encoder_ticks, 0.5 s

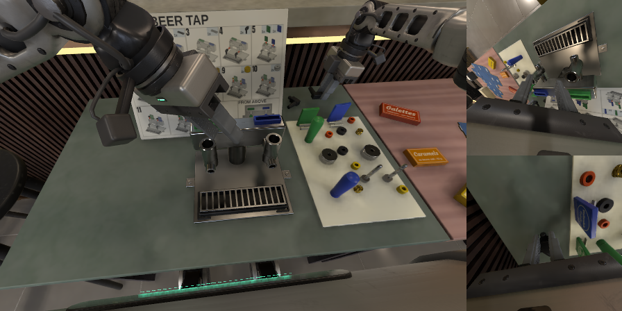R joints 90 34 -113 38 -61 77 -94, 587 -348 49, -1 19 -98, -100 -5 0, 17. L joints 81 33 -67 126 -86 78 56, 313 -11 206, -1 -51 -86, 60 68 -41, 44. Torso joints 332. Base. Head -6 55. Camera 112 -8 428, 57 -6 -82, -10 -99 0
3076,2437,767,2478,1355,2927,980,17,2972,2419,1289,3485,1069,2941,2682,44,332,0,0,2048,1980,2675

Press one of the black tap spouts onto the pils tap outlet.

3224,2599,712,2891,1370,2827,1400,16,2934,2573,1384,3472,1202,2847,2905,44,332,0,0,2048,1978,2674
